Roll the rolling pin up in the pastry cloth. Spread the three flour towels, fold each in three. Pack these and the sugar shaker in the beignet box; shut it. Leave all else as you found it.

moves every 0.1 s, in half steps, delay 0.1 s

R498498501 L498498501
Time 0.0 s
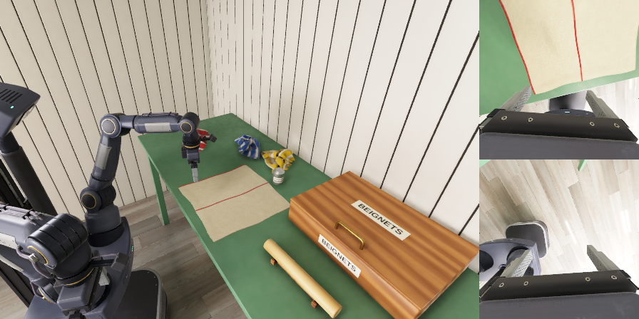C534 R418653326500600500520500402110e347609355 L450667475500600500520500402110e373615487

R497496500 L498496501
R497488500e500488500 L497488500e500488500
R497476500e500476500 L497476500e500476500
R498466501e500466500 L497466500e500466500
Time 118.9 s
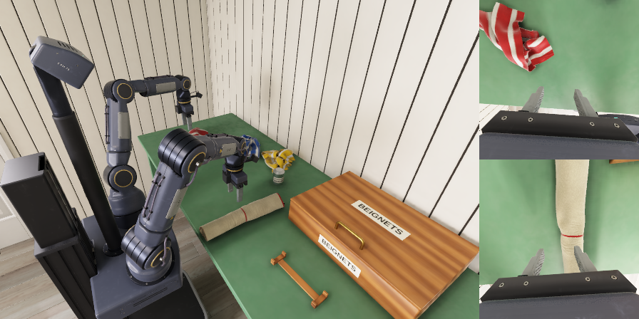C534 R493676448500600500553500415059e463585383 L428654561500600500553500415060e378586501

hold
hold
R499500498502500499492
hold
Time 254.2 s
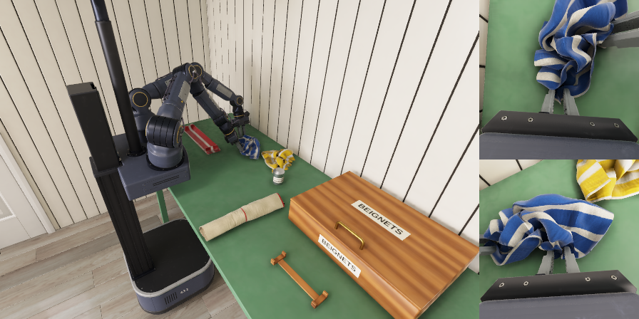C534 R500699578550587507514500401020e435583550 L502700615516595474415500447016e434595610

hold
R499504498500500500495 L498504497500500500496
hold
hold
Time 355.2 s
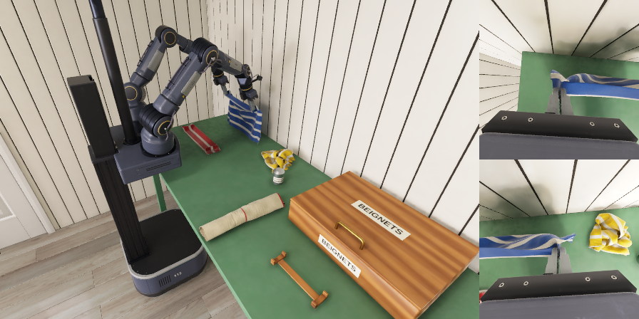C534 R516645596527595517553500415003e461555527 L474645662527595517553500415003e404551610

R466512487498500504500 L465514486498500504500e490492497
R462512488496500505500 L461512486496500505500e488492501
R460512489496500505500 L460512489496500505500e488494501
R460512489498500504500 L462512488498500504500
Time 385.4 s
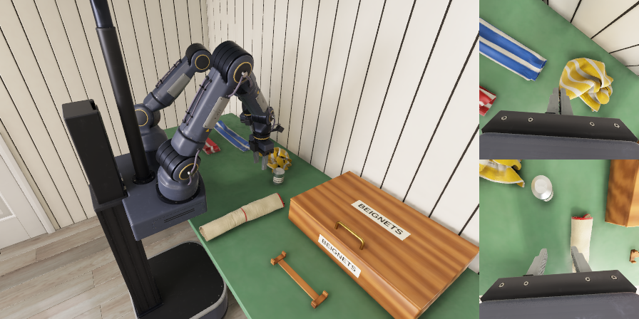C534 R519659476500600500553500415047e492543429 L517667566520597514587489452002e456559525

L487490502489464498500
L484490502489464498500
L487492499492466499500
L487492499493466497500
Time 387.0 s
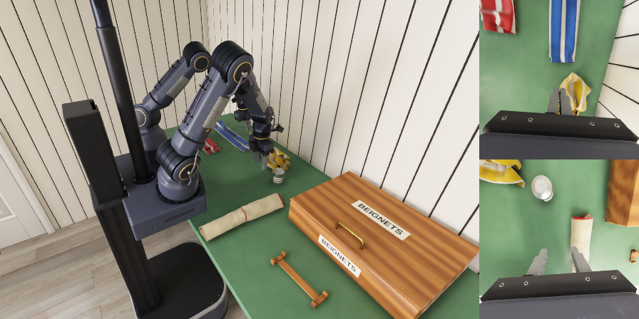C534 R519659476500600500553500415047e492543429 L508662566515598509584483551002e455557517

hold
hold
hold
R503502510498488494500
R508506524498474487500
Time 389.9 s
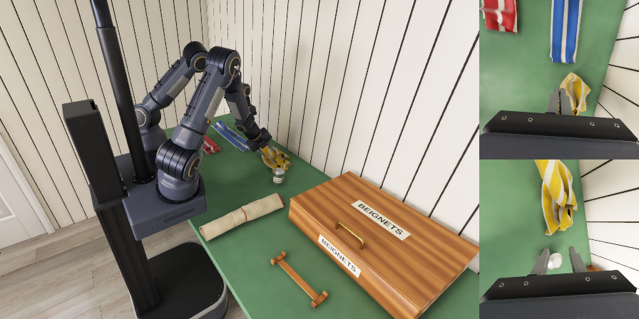C534 R533668516551582527576443531038e484552466 L508662566514599509584483552002e455557516

R506518523499482491500
R507530513
R506536508
R506536508
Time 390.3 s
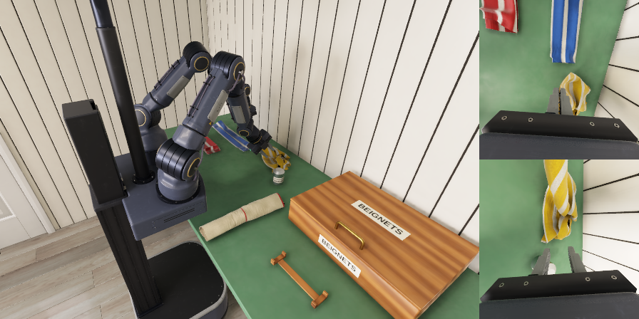C534 R534672521552579532567438542035e488557469 L508662566514599509584483552002e455557516

R507538507
R506538508
R506538508
R506536508
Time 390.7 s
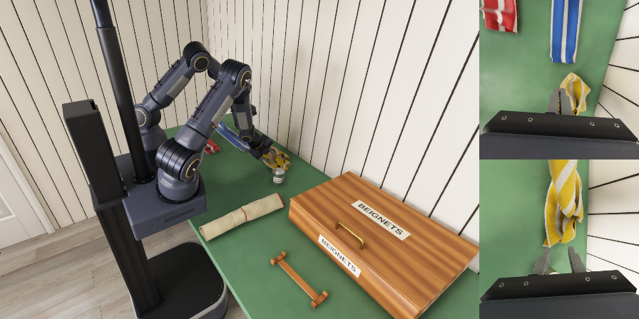C534 R536681524552579533567438542035e495566473 L508662566514599509584483552002e455557516

R507536507
R506536505
R502522503
hold
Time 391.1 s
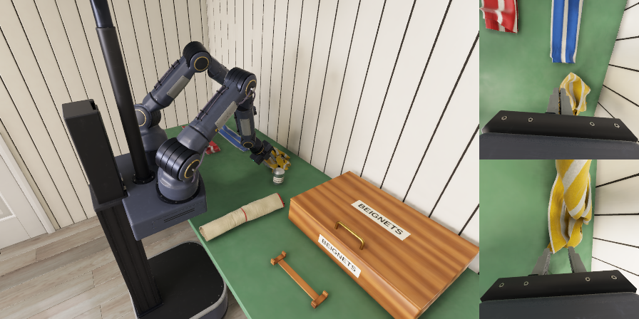C534 R538689525552579533567438542035e498571475 L508662566514599509584483552002e455557516

R497498500
hold
hold
R502506499
R504514499
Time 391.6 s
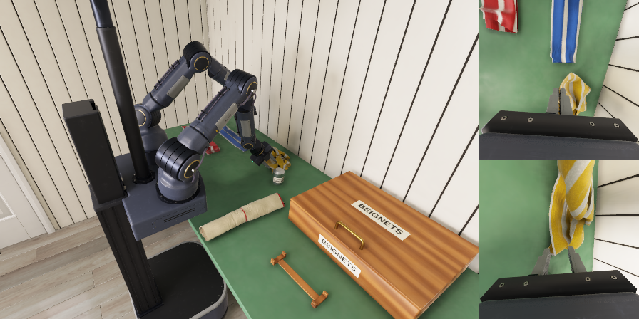C534 R538690526552579533567438542035e499572475 L508662566514599509584483552002e455557516

R504518499
R503516500
R503516500
R503514500
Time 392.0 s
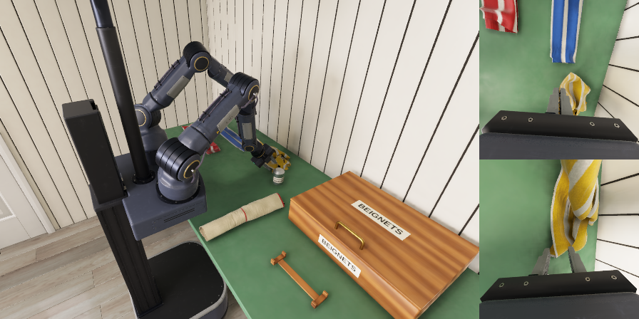C534 R539693526552579533567438542035e501575476 L508662566514599509584483552002e455557516

R507508503
R510502507
R513500508
R512498506
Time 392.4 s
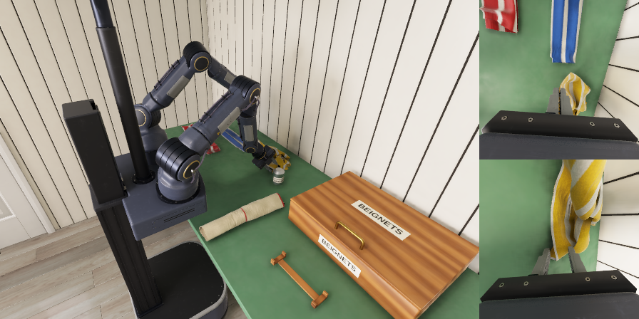C534 R541696527552579533567438542035e502578476 L508662566514599509584483552002e455557516

R512498506
R510498507
R506498505
hold
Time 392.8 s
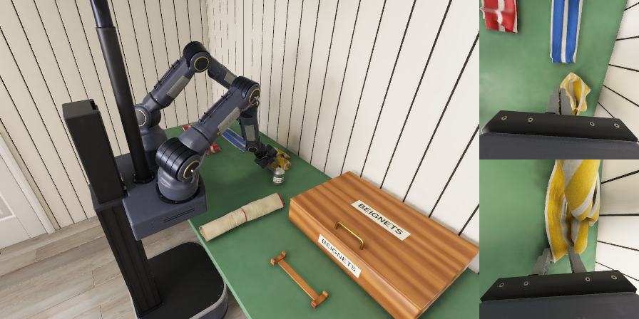C534 R544696529552579533567438542035e502579477 L508662566514599509584483552002e455557516

hold
R499498498500500500495
hold
R499498498
hold
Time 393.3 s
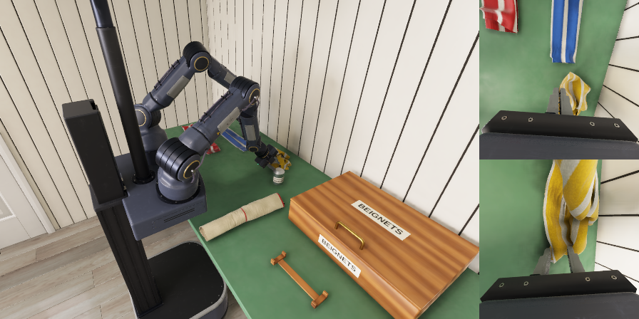C534 R544696529552579533567438542030e501579477 L508662566514599509584483552002e455557516

R499498498500500500495
hold
hold
hold
R499500498500500500495
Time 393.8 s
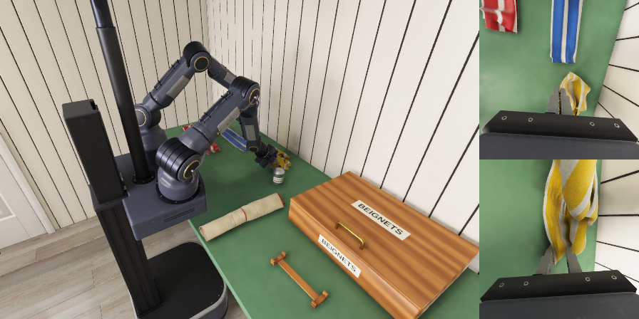C534 R544695529552579533567438542025e501579477 L508662566514599509584483552002e455557516

hold
hold
hold
R497498500500500500495
hold
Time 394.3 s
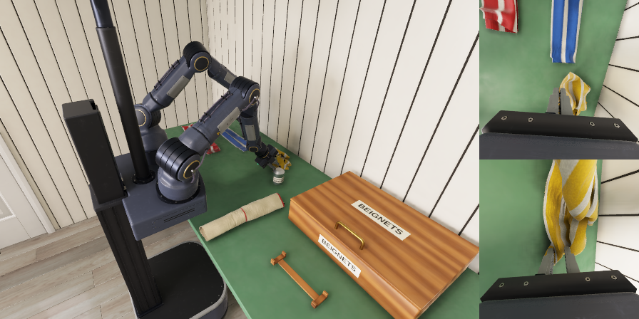C534 R544696529552579532567438542020e501579477 L508662566514599509584483552002e455557516

hold
hold
R499498498500500500495
hold
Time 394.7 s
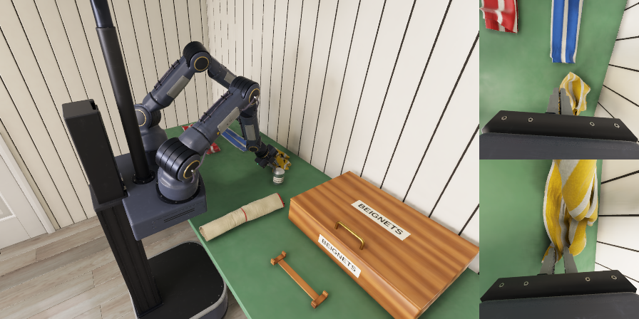C534 R544696529552579532567439542011e501579478 L508662566514599509584483552002e455557516

hold
hold
R499498498502500499497
hold
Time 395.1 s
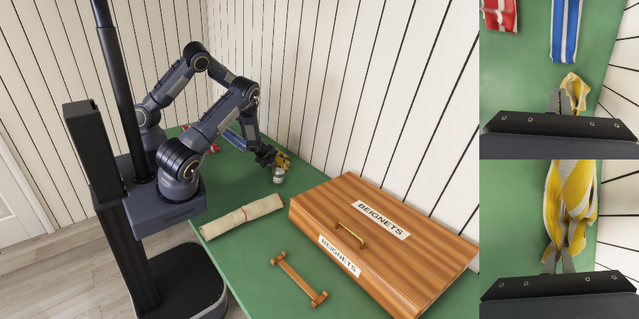C534 R544696529552579532567439542005e501579478 L508662566514599509584483552002e455557516

R499500498500500500500
hold
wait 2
R499498498500500500497
hold
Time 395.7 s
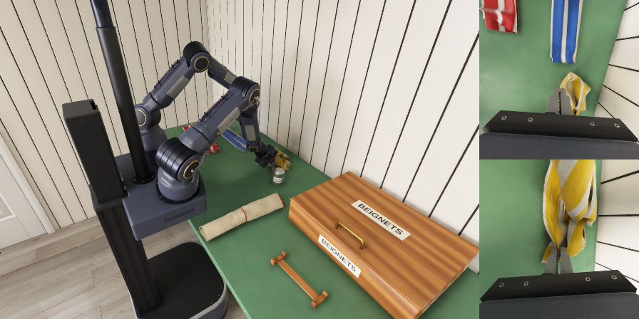C534 R544696529552579533567438542005e502579477 L508662566514599509584483552002e455557516

hold
hold
hold
hold
R499498498500500500504
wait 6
R496482498500500503500e480484507 L500492503500498497500
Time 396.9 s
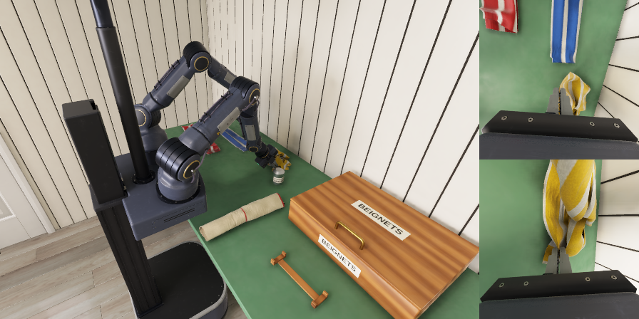C534 R544696529552579533567438542003e502579477 L508662566514599509584483552002e455557516

R496468498496500505500e464470511 L502484506
R493460497495500506500e455464516 L502480506
R493462497495500506500 L502482506502500499500
R496462498496500505500e452472515 L503484508
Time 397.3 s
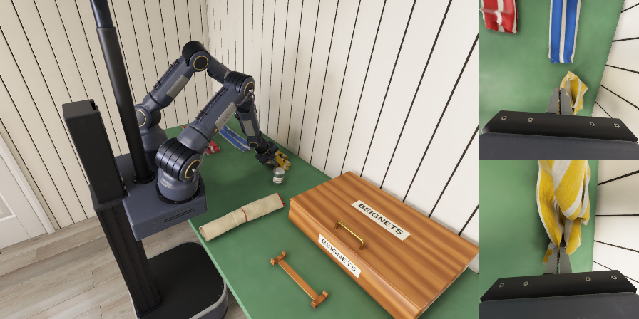C534 R544690529550581531569442543003e495573479 L509660567515598509583482553002e455556517

R497460500496500505500e475474496 L503482508502500499500
R496460498497500507500e512474469 L502482506500500497500
R493462497497500507500 L502482506
R495464496495500506500 L502482506502500499500
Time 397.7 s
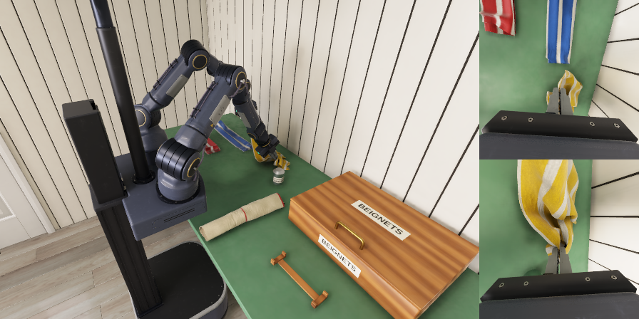C534 R543682529546584529571446545003e490567478 L510656569517598510583481552002e453555517

R495460496495500506500 L502480506
R495452494496500508500 L500474507502500499500
R497446492496500508500 L496468508502500496500
R500444490496500508500 L495464506
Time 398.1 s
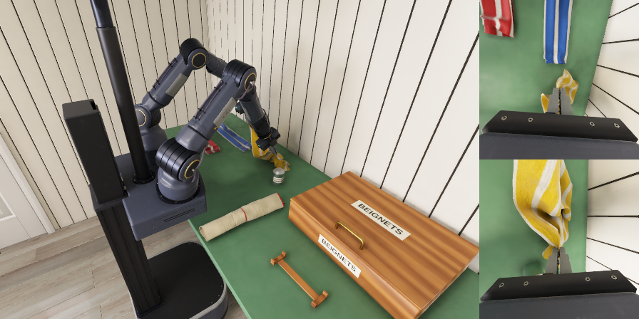C534 R542673528542587526574451546003e498562466 L510652571517598511583480552002e452554517

R500444490496500508500 L495464506
R500442490494500509500 L497464510502500499500
R499442491493500507500 L495464511
R499442491495500506500 L494464509500500497500
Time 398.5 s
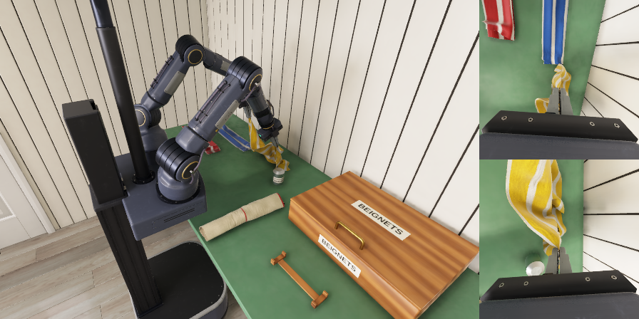C534 R542661526536590523577457548003e501558455 L510645573519597512583478552002e449551517

R497442490496500508500 L493464507502500496500
R499442491496500508500 L496464508
R500444490494500509500 L496464508
R500444490494500509500 L496464508502500499500e495496496
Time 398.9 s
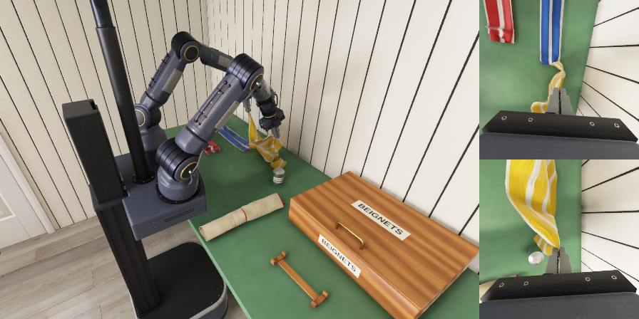C534 R542648525531593519579463549003e501555449 L509637575521597513582475551002e445548517

R500442490496500508500 L494464509
R504438485496500505500 L493460507
R508438480 L491454509
R511436477498500501500 L491454509
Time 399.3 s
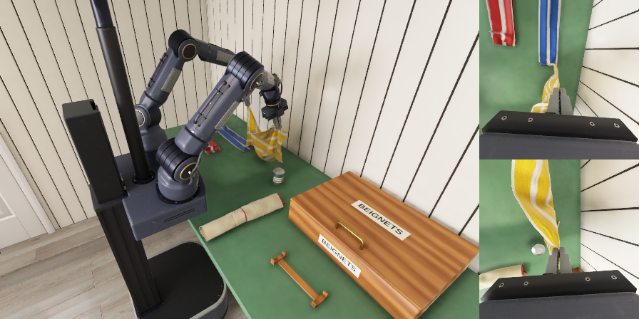C534 R543636522526595516581470551003e501553444 L508629577521597514582475551002e443546517

R512436476498500504500 L493454507
R512438476498500504500 L494454509
R512438476 L493452510
R511434477497500502500 L490452510
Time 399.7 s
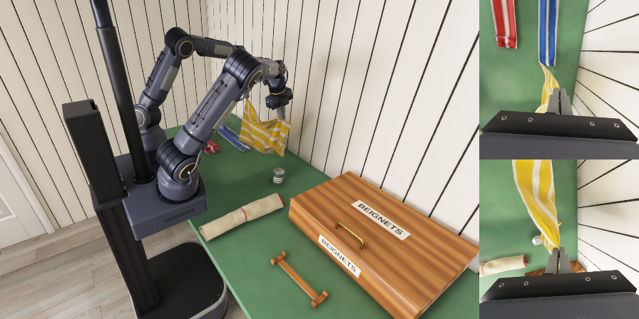C534 R546621517523596515581472551003e499549438 L507618580521597514582475551002e439544518

R508440480 L490456507
R505462486 L495472504
hold
hold
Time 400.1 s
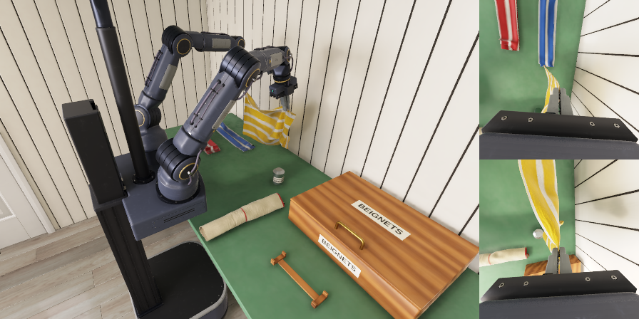C534 R548611513522596514582474551003e498548436 L505611581521597514582475551002e437543518

hold
hold
hold
hold
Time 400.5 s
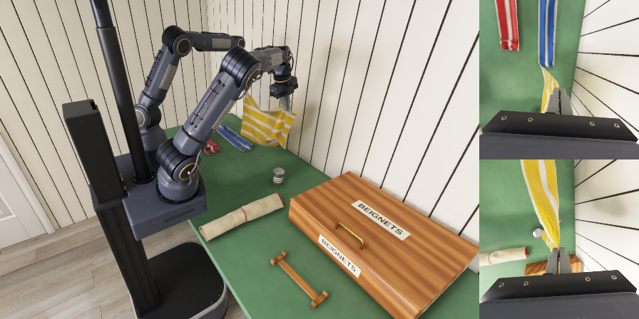C534 R548611513522596514582474551003e498548436 L506611581521597514582475551002e437543518

hold
hold
hold
hold
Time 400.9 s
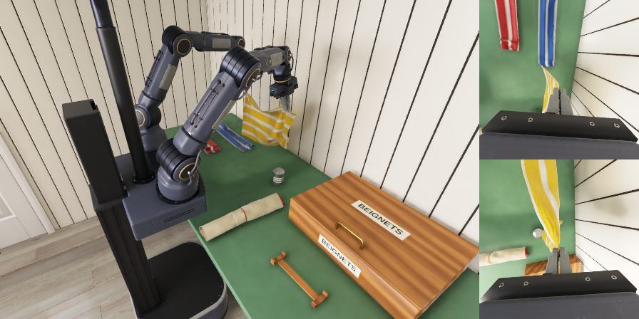C534 R548611513523596514582474551003e498548436 L506611581521597514582475551002e437543518

hold
hold
hold
hold
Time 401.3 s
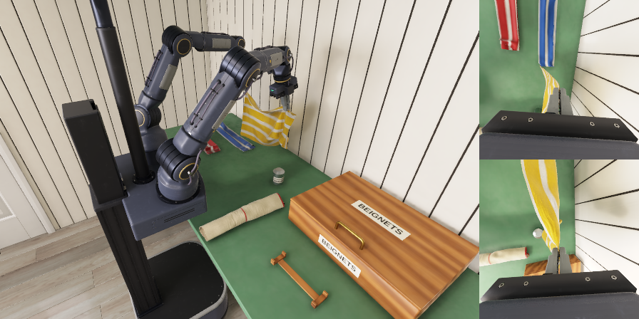C534 R548611513523596514582474551003e498548436 L506611581521597514582475551002e437543518

hold
hold
hold
hold
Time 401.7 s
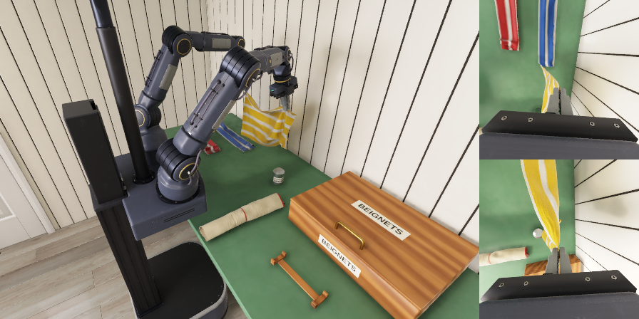C534 R548611513523596514582474551003e498548436 L506611581521597514582475551002e437543518

hold
hold
hold
R517496503502500499500 L511496512502500496500
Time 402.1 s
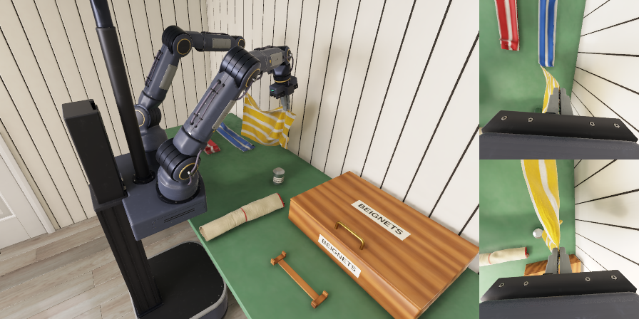C534 R548611513523596514582474551003e498548436 L506611581521597514582475551002e437543518

R535492507502500496500 L523494525503500493500
R543492508504500495500 L529494533503500493500
R537494507504500495500 L527494530504500495500
R524494502504500495500 L514492517504498495500
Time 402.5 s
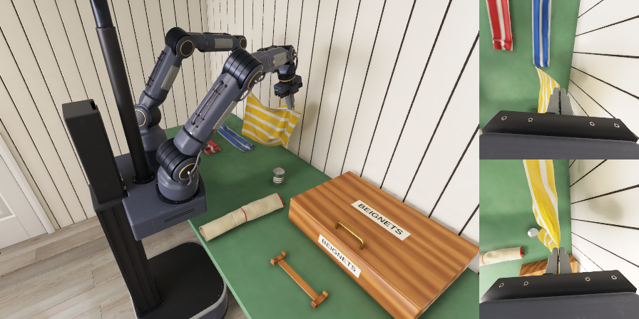C534 R554610515524596515581471551003e500550438 L510610586524596515581471551002e440545521

R507496500 L502496503
hold
hold
hold
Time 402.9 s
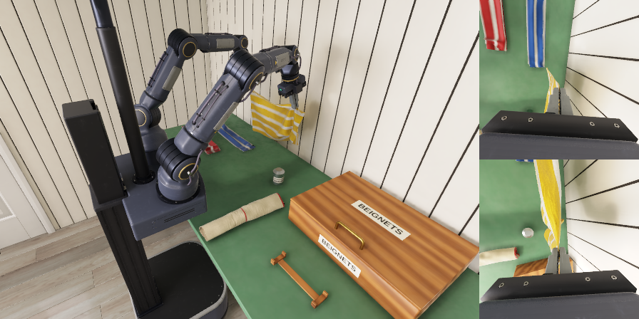C534 R558609515527595517580469551003e500551439 L512609588526595517580469551002e441546522

hold
L499498498
B499500500
B490500500
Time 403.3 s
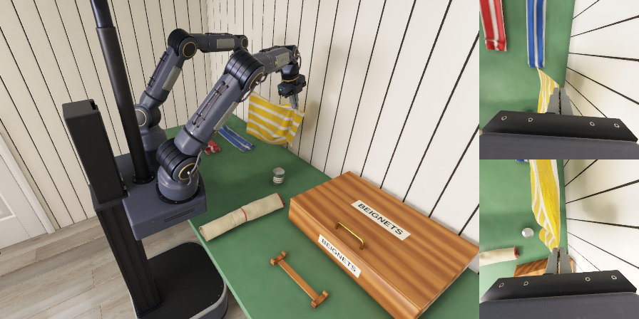C534 R558609516526595517580469551003e501551439 L512609588526595517580469551002e441546522

B476500500
R492494496500500500500 B461501500
R491492494 B450501500
B444501500
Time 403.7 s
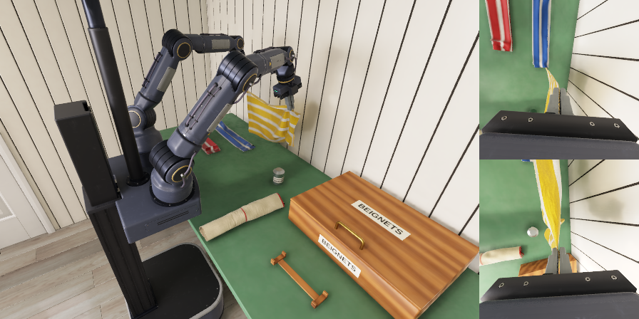C534 R547609509526595516581469551003e487550431 L502609582526595516580469551002e428546514

B446500501
B453500501
B464500500
B478501500
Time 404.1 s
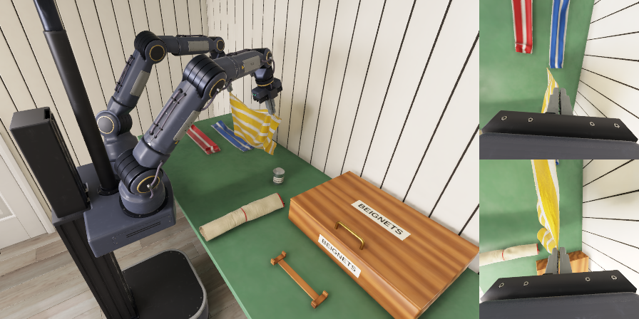C534 R529609498526595517580469551003e473551422 L484609571527595517580469551002e414546506

hold
hold
hold
hold
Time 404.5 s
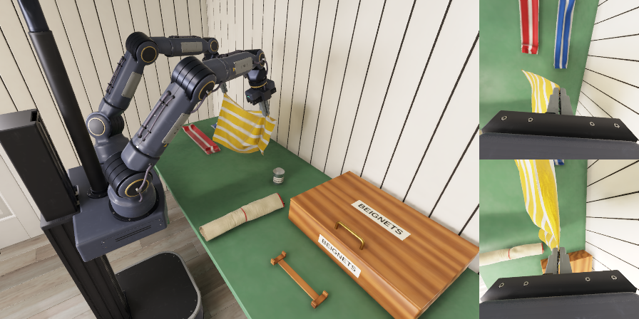C534 R525609496526595517580469551003e468551420 L480610569526595517580469551002e409546503

hold
hold
hold
hold
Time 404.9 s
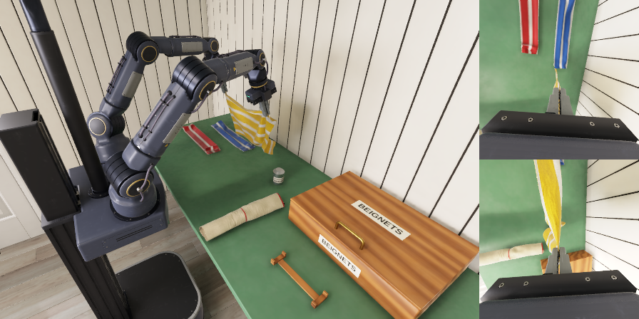C534 R525609496526595517580469551003e468551420 L479609568526595517580469551002e409546503

hold
hold
hold
hold
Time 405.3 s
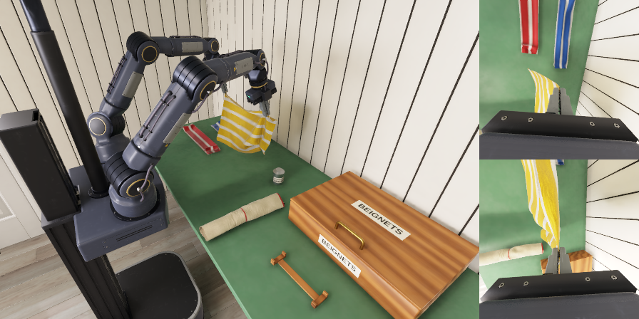C534 R525609496526595517580469551003e468551420 L479609568526595517580469551002e409546503

hold
hold
hold
hold
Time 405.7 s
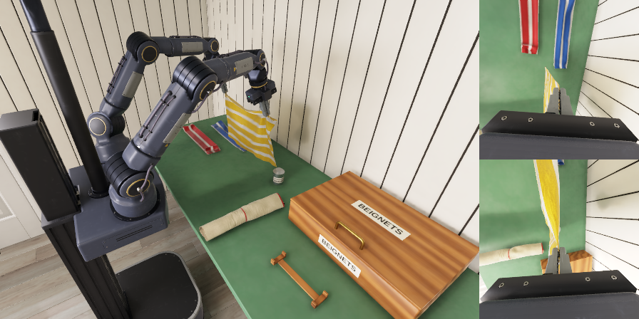C534 R525609496526595517580469551003e468551420 L479609568526595517580469551002e409546503

hold
hold
hold
hold
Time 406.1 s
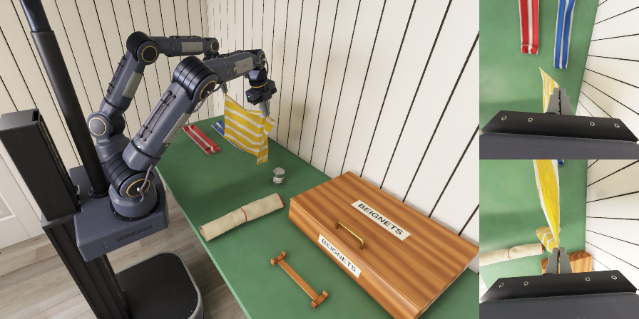C534 R525609496526595517580469551003e468551420 L479609568526595517580469551002e409546503

hold
hold
hold
hold
